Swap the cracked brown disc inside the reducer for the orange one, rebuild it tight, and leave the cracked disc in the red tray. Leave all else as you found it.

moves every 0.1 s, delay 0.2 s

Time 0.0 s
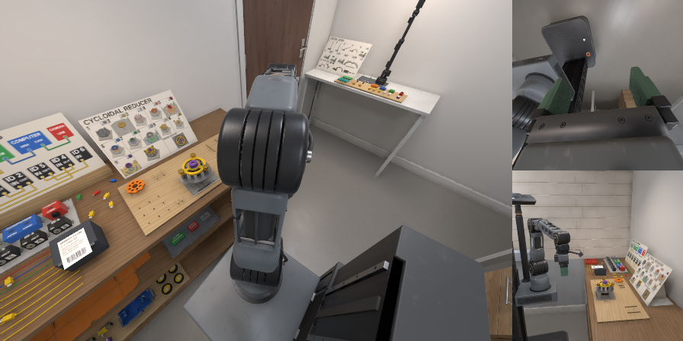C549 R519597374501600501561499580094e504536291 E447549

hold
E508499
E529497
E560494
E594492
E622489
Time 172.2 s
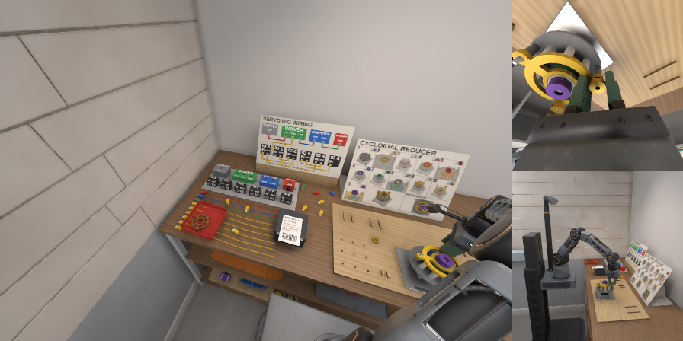C542 R660644314501600500572499569030e594558273 E518542

hold
R501500499
R505500493
R509499488
R509499492
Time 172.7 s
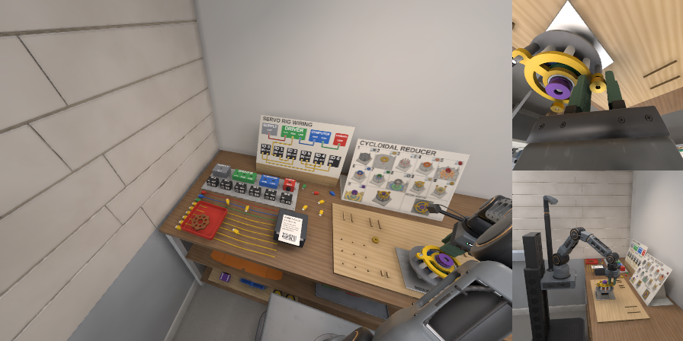C542 R660644314501600500572499569026e594558273 E518542

R504500501
R490500516
R478500524
R481500518
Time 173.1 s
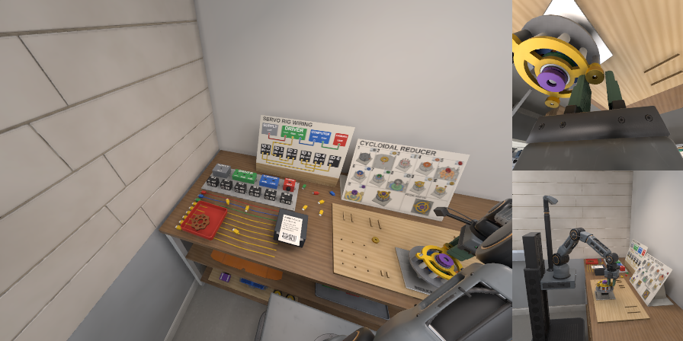C542 R663644312501600500572499569026e596559273 E518542

R491500503500500500500
R509500484
R522499475
R519499482
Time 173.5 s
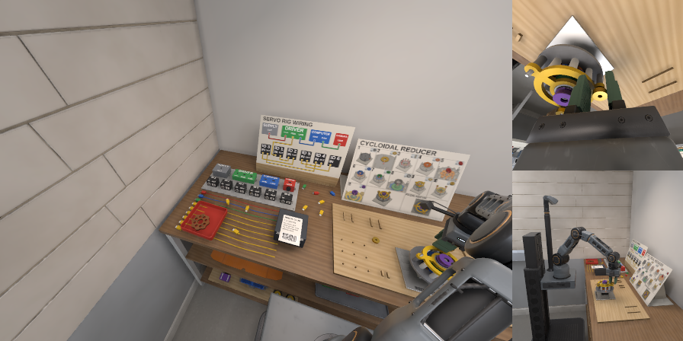C542 R656644317501600500572499569027e592557274 E518542

R508500497
R491500515
R479500524
R481500518
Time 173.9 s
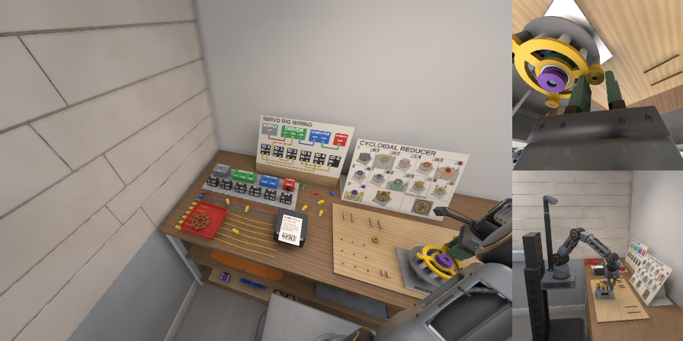C542 R663644312501600500572499569027e596559273 E518542

R491500503
R509500485
R521499476
R519500482
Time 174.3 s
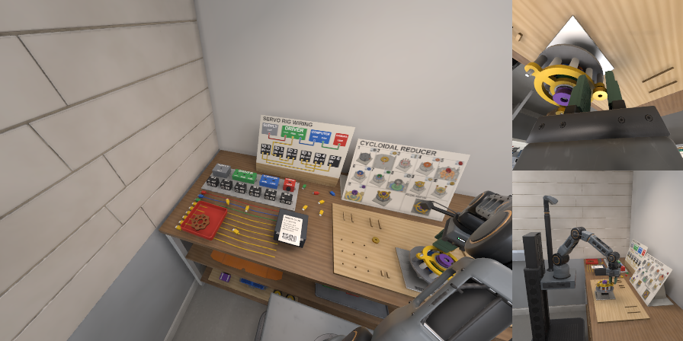C542 R657644317501600500572499569027e593558274 E518542

R509500497
R491500514
R479500525
R480500518
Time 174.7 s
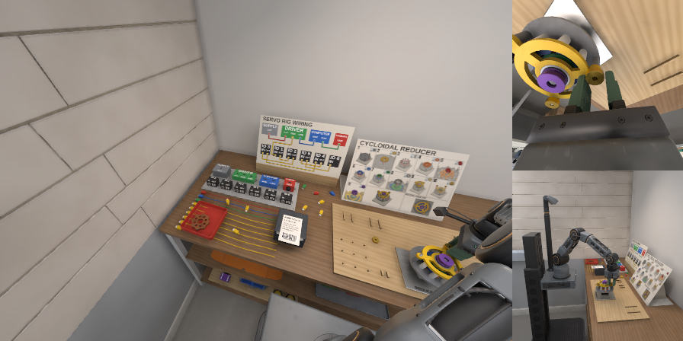C542 R662644312500600500572500569027e595559273 E518542

R491500503
R509500485
R522500475
R520499482
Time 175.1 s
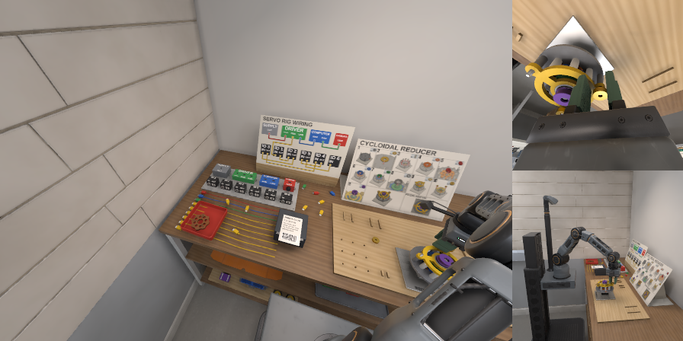C542 R657644317501600500572499569027e593558274 E518542

R508500497
R491500515
R479500524
R481500518
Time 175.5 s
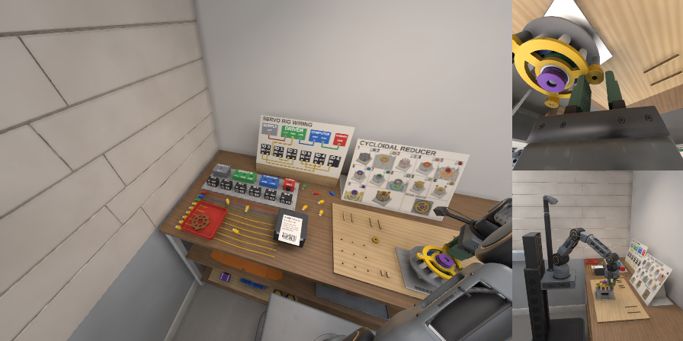C542 R662644312501600500572500569027e595559274 E518542

R491500503
R509500485
R521500476
R519500482
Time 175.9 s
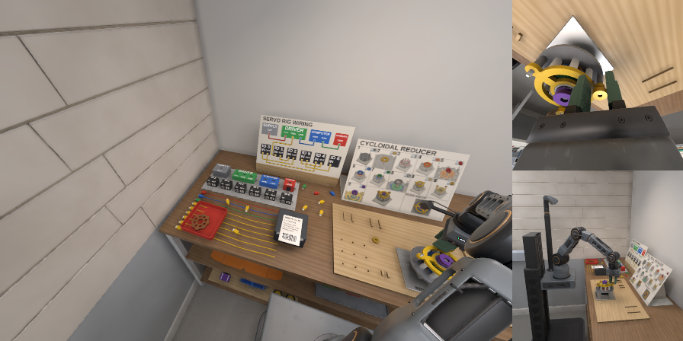C542 R656644317501600500572499569027e592557274 E518542

R509500497
R491500514
R479500525
R482499520
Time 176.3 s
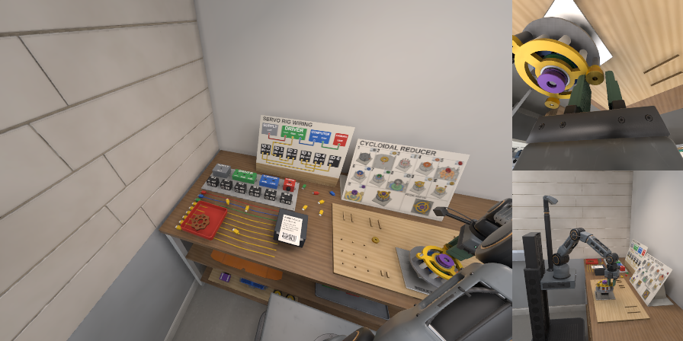C542 R663644312501600500572500569027e596559273 E518542

R491499507
hold
R499500500
hold
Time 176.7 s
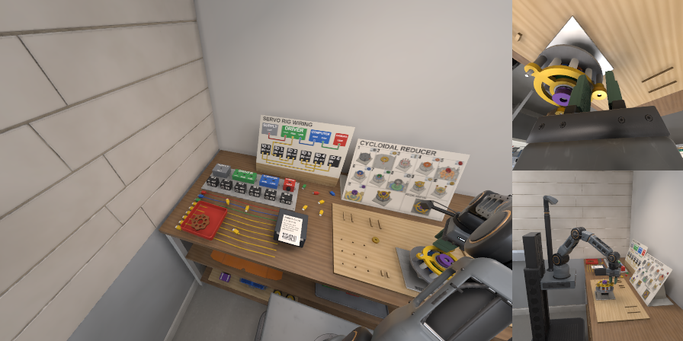C542 R656644318501600500572499569026e592558275 E518542

hold
R500501498
R502501494
R513500484
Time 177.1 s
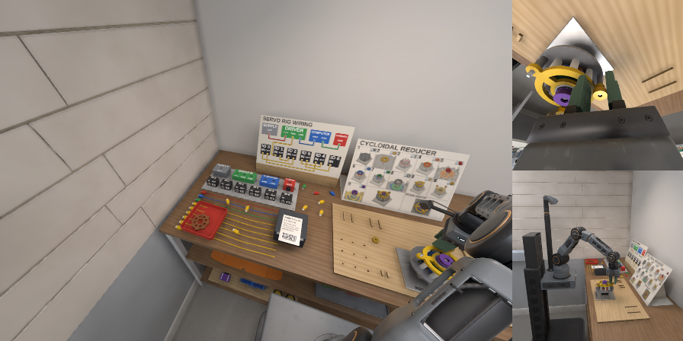C542 R656644318501600500572499569026e593558275 E518542

R522500476
R520500482
R509500498
R491500515
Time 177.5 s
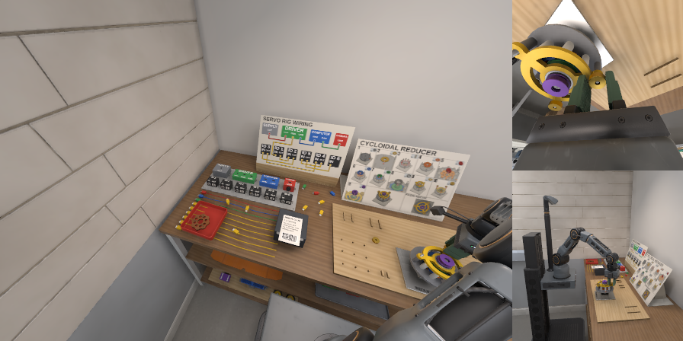C542 R663645311501600500572499569026e596559272 E518542

R478500525
R481499519
R491499503
R509500485
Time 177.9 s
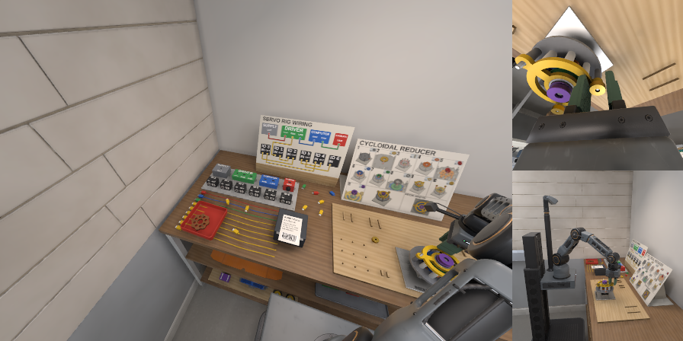C542 R658645317501600500572500569027e594559274 E518542

R521500476
R519500482
R509500497
R491500515
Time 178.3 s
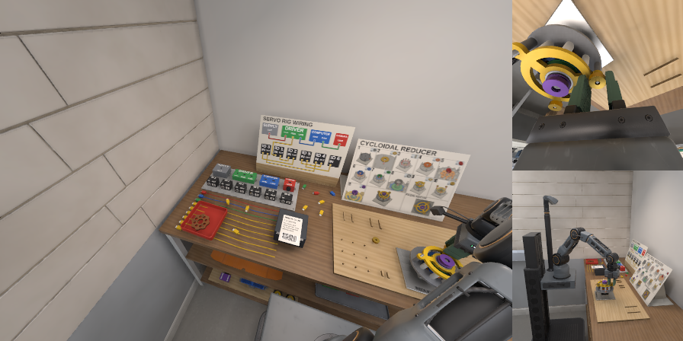C542 R662644311501600500572499569027e595558273 E518542

R479500525
R481500519
R491500504
R508500486
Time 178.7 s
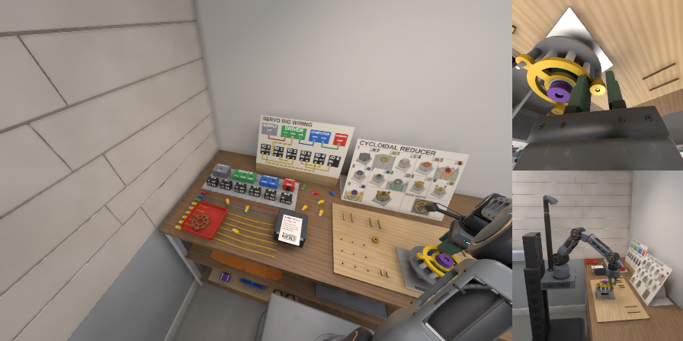C542 R658645317501600500572500569027e594559274 E518542

R521500475
R520500482
R510500496
R496500507
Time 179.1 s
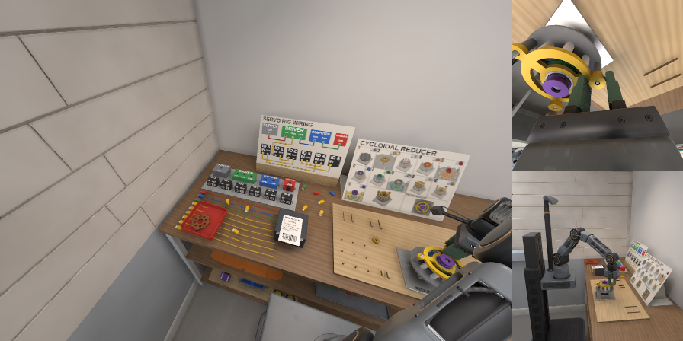C542 R663645311501600500572499569026e596559272 E518542

R488500512
R490500510
hold
R500500500
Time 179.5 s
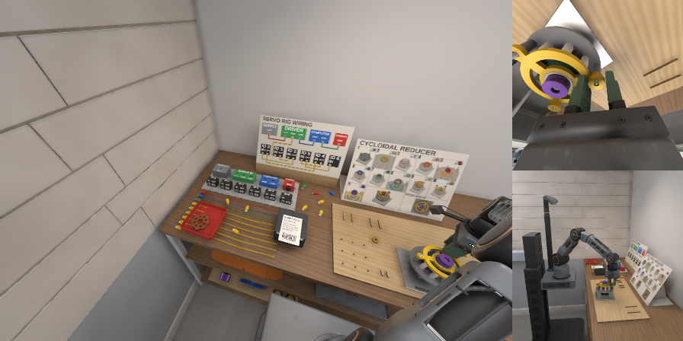C542 R660645314501600500572499569026e595559273 E518542

R500500500500500500492
hold
hold
R500500500
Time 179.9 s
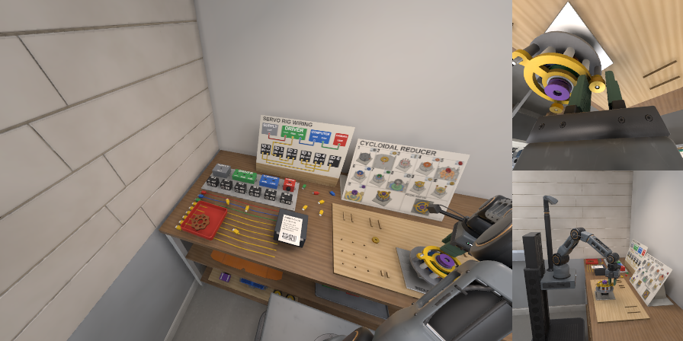C542 R660645314501600500572499569026e595559274 E518542

hold
R500500500500500500492
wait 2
R500500500500509500500
R500500500500517500500
R500500500500521500500
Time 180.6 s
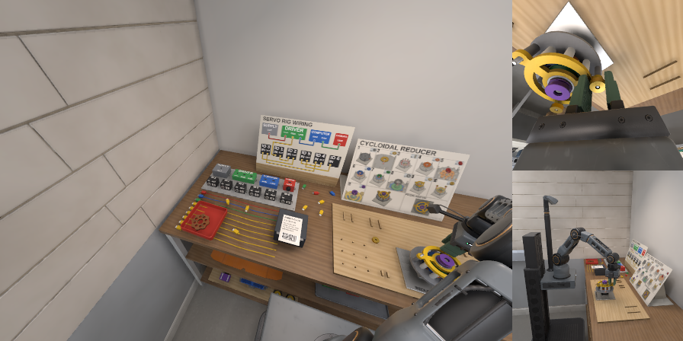C542 R660645314501600500575499566024e594559274 E518542

R500500500500520500500
R500500500500498500500
hold
hold
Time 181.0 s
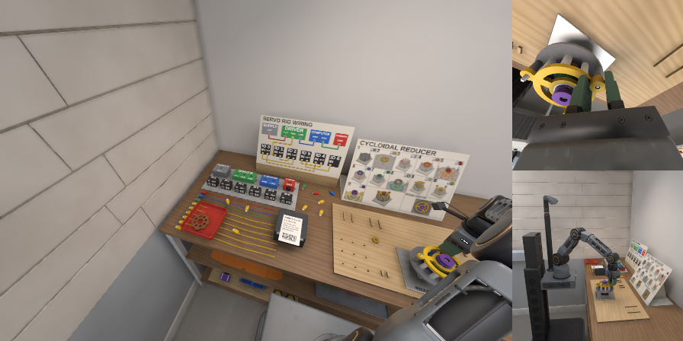C542 R660645314501600500588499548024e594559274 E518542

hold
hold
R500500500500505500500
R500500500500510500500
R500500500500509500500
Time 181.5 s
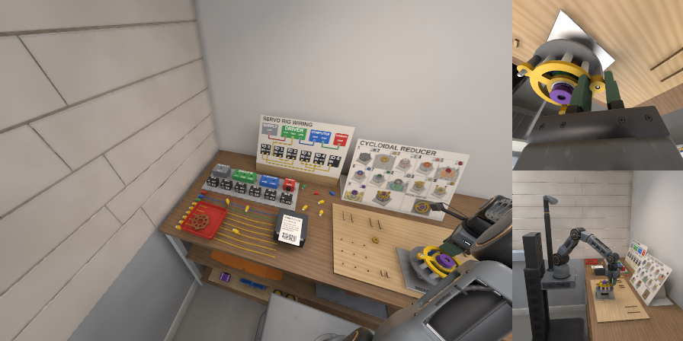C542 R660645314501600500585499553024e594559274 E518542

hold
hold
R500500500500501500510
R500500500500501500507
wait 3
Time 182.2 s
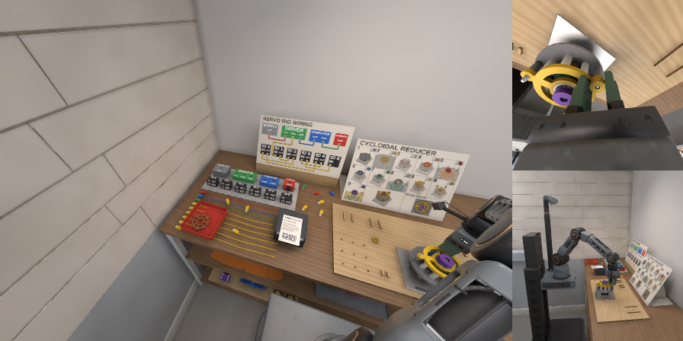C542 R660645314501600500588499547024e594559274 E518542

hold
R500499500
R500492500
R498483501500501500500
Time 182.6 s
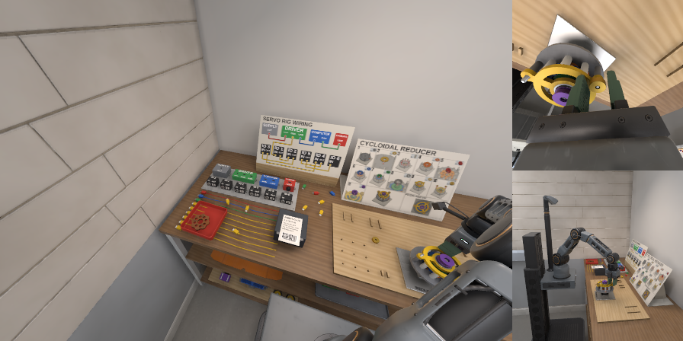C542 R660645314501600500589499546031e594559274 E518542

R489476505500504500503
R478475511500507500500
R463483519500512500500
R451495525500516500500
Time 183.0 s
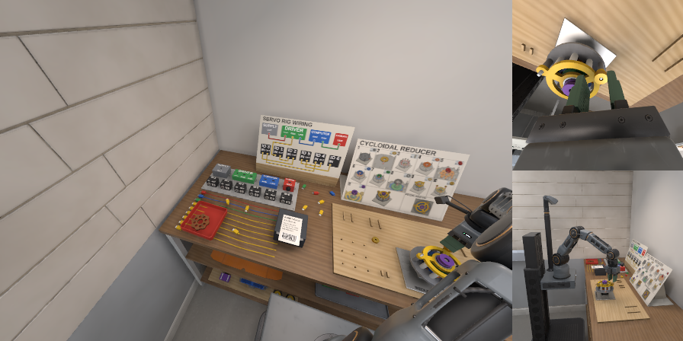C542 R655636317501600500591499541031e589554272 E518542

R445507527500518500500
R447516526500518501500
R454529523500516501500
R462541519500513500500
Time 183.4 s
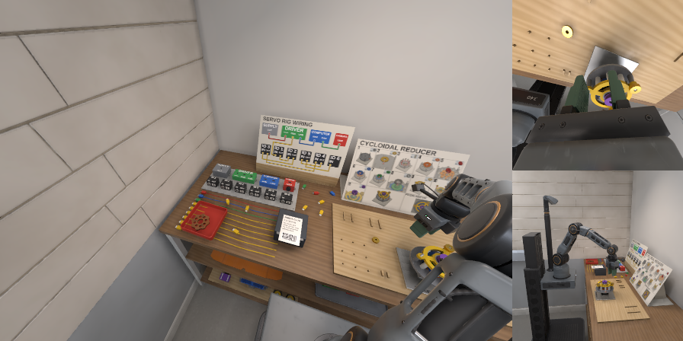C542 R636636326501600500598499520034e581550273 E518542

R474548512500509500500
R486548506500505501500
R495538503
R498525501
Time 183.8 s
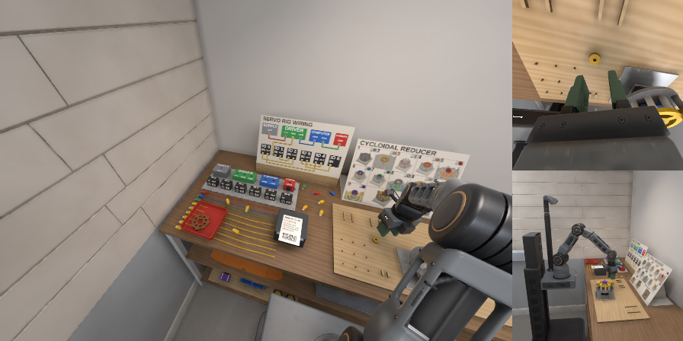C542 R622654333501600500600499503034e578552280 E518542

R499512500
R500504500
hold
hold
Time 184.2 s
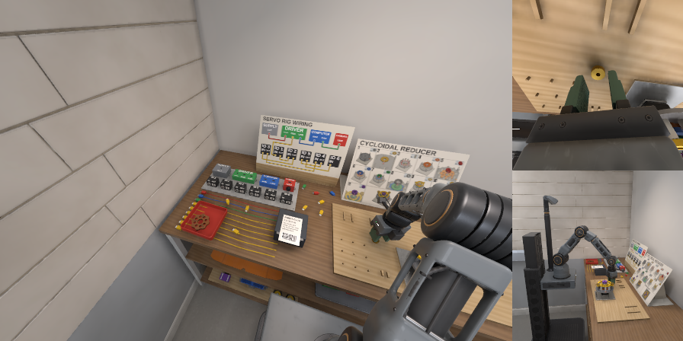C542 R621663334500600500600500502034e581556285 E518542

R501508499500500500496
R501517499
R501519500
R500516500
R500509500500500499500
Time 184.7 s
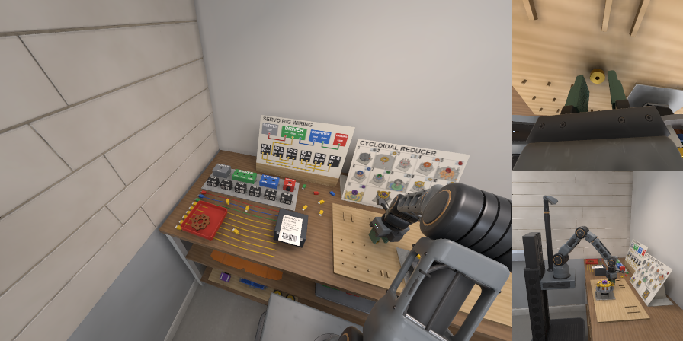C542 R621668334500600500600500503030e583559287 E518542

hold
hold
R500501500500500500496
hold
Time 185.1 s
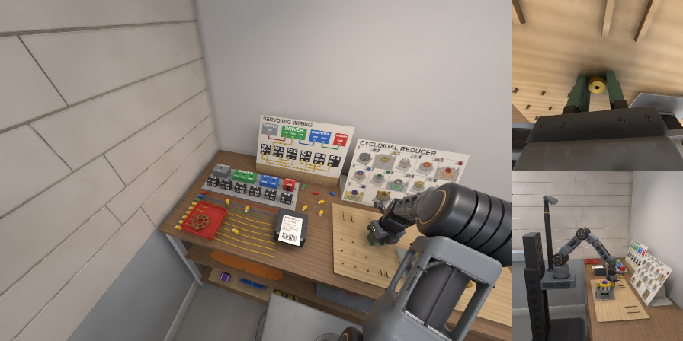C542 R621671334501600500600499503030e584560288 E518542

hold
hold
R501501500500500500496
hold
R500501500500500500496
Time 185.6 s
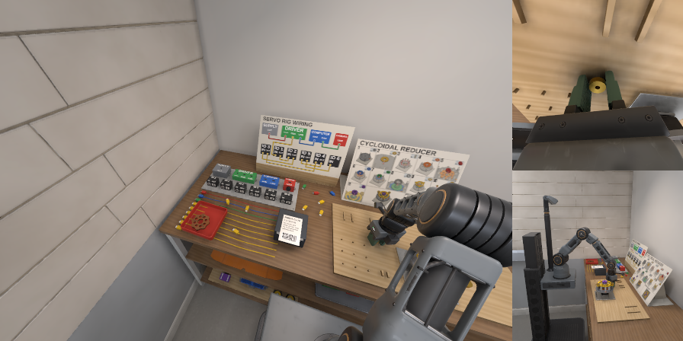C542 R621671334501600500600499503024e584560288 E518542

hold
R500501500499501500496
hold
R500501500500500500500
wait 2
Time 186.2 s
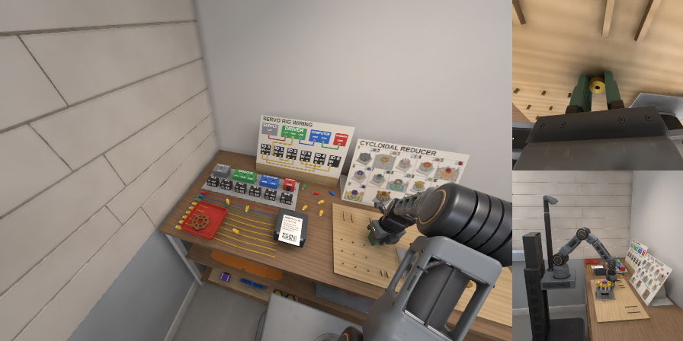C542 R621671334501600500600499502024e584560288 E518542

R500493500
R500484500
R500473500
R501464499
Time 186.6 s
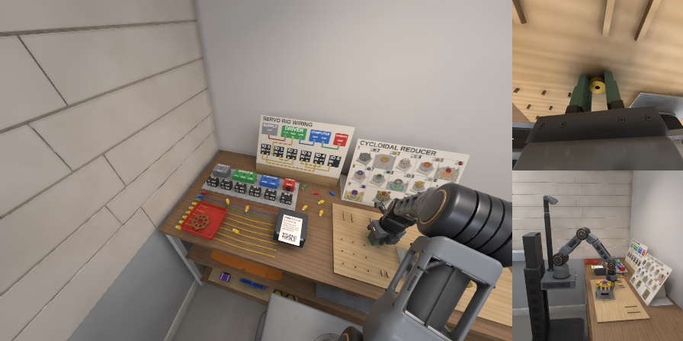C542 R621669334501600500600499502024e583559286 E518542

R502452495500499500500
R505445489500497500500
R512448476500495500500
R520458464499493500500
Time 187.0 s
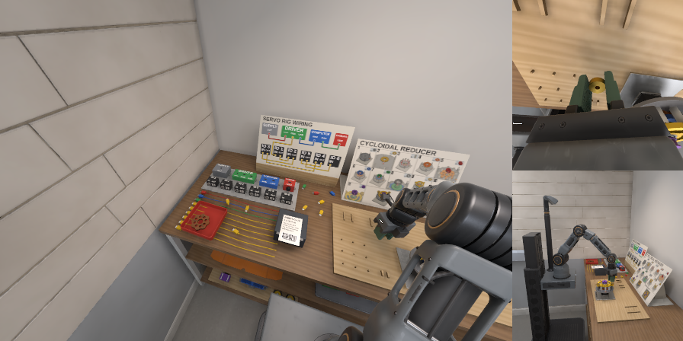C542 R622655333501600500600499503024e579553281 E518542

R524473456499491501500
R524488455500490501500
R518502466500492500500
R511510479
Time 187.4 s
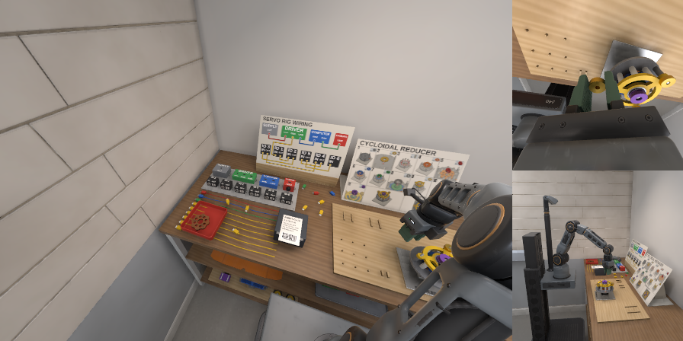C542 R629636319501600500599499513024e574546268 E518542

R505509491499498499500
R502504497
hold
hold
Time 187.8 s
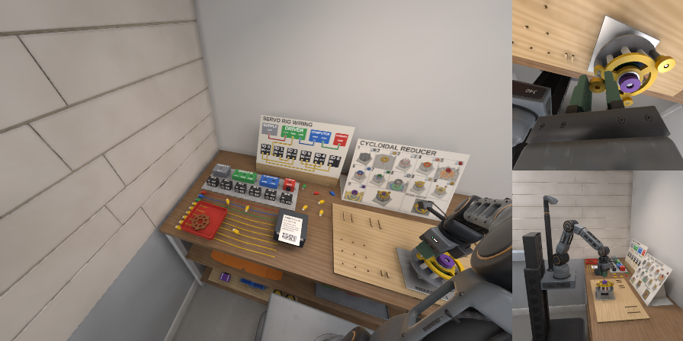C542 R634638309501600500598499521024e575545265 E518542

R501504500
R501508500
R501509500
R500508500
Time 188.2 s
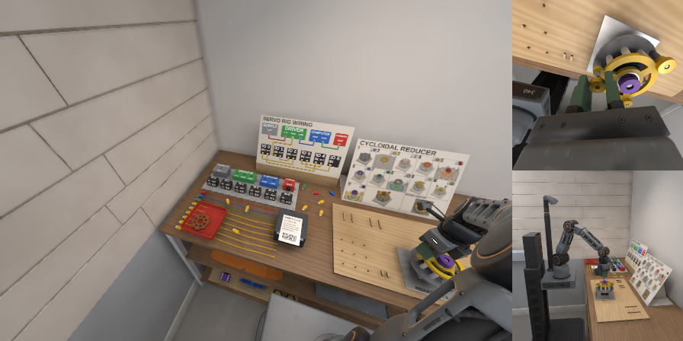C542 R634640309501600500598499521024e576545265 E518542

R500508500
R500507500500503501500
R500505500500515501500
R500503500500527500500
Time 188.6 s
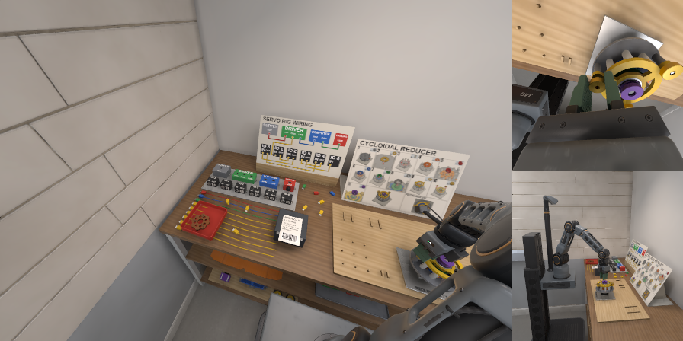C542 R635643309501600500598499520024e577546266 E518542

R499501500500533499500
R499501500500533500500
R500501500500521500500
hold
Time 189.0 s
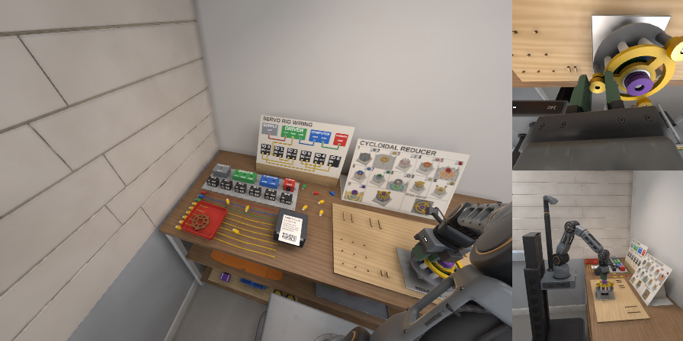C542 R634644309501600500598499481024e578547267 E518542

hold
hold
R500501500500500500510
R500501500500500500503
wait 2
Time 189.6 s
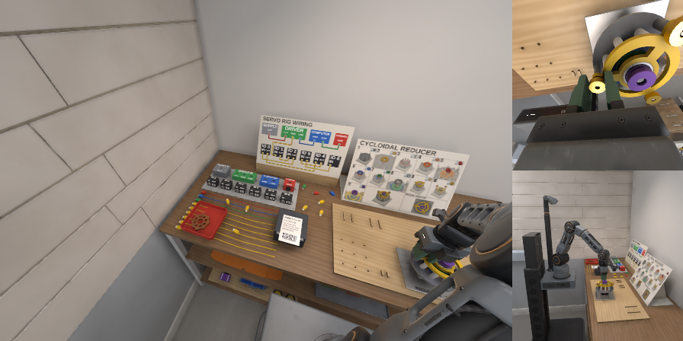C542 R635644309501600500595499469024e578547267 E518542

hold
hold
R498499496
R494499489
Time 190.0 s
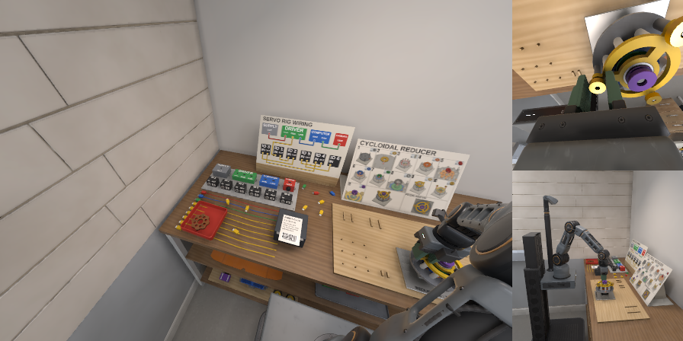C542 R634645309501600500595499469027e578547267 E518542

R495499487
R501500491
R507500506
R511500525
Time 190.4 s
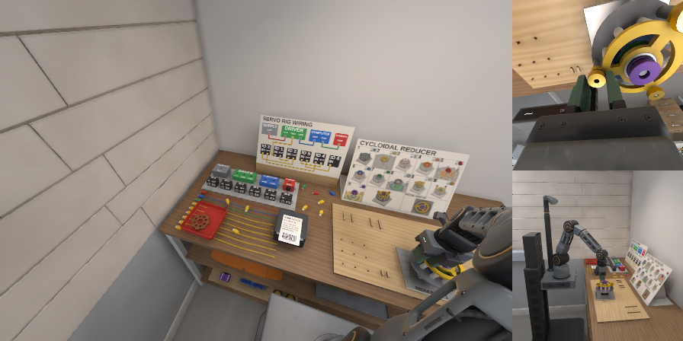C542 R633644305501600500595499469027e577545265 E518542

R510500530
R503500519
R495500497
R489500475
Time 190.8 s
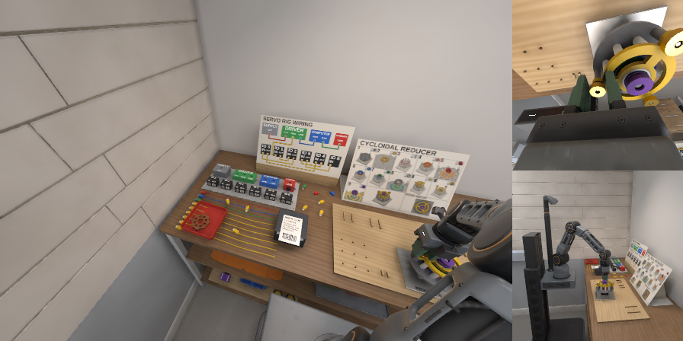C542 R636644313500600500595499469027e580548269 E518542

R490500470
R498500482
R507500504
R512500526
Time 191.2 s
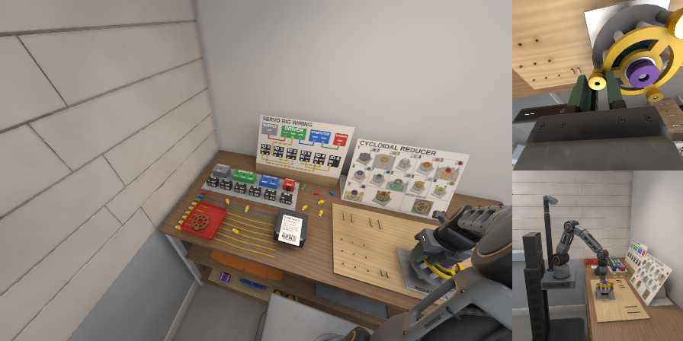C542 R633644305501600500595499469027e577545265 E518542

R510500531
R503500519
R494500496
R488499475
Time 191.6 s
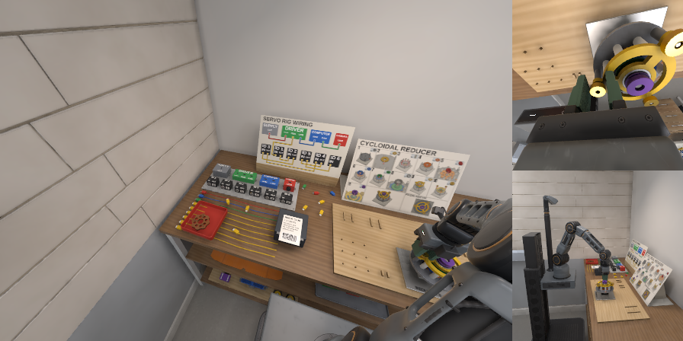C542 R636645313501600500595499469027e580548269 E518542

R491500470
R498500482
R506500504
R511500525
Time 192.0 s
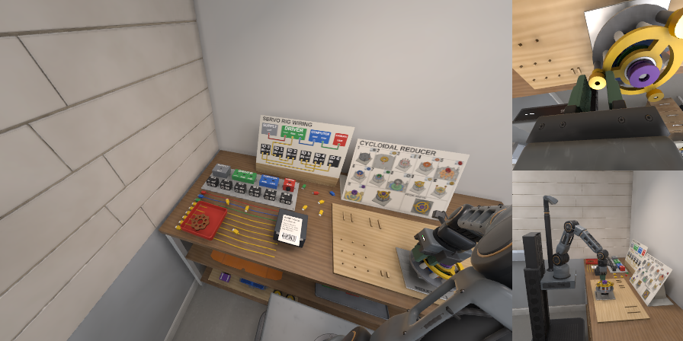C542 R633644305501600500595499469027e577545265 E518542

R511500530
R503500519
R494500497
R489499475
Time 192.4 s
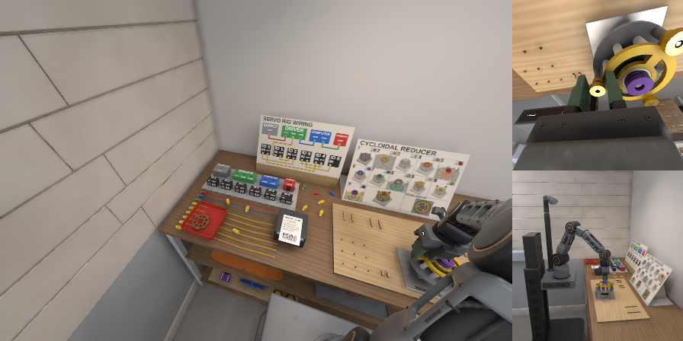C542 R636645313501600500595499469027e580548269 E518542

R491500471
R498500482
R506500504
R511500525
